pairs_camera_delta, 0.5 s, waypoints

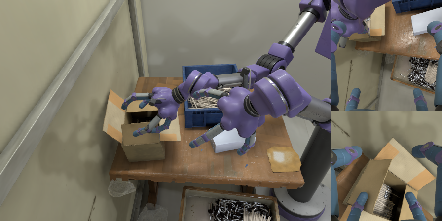R -101 31 1014, -77 44 46, 6 -66 74, 135, tips 0 -77 179, 78 0 179, 0 78 179, -78 -1 178. L 164 38 799, -27 27 92, 75 -54 38, 195, tips 0 110 179, 110 0 179, 0 -110 179, -110 0 179. Camera 1710, -5 -75 -66

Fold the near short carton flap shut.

R: position x=-13 y=+4 z=+79 rotation rx=+3.2 ry=+15.3 rz=+2.4 grip=+1 thumb thumb_x=+0 thumb_y=+0 thumb_z=+0 index index_x=+1 index_y=+0 index_z=+0 middle middle_x=+0 middle_y=+0 middle_z=+0 ring ring_x=+0 ring_y=+0 ring_z=+0 | L: position x=+0 y=+0 z=+0
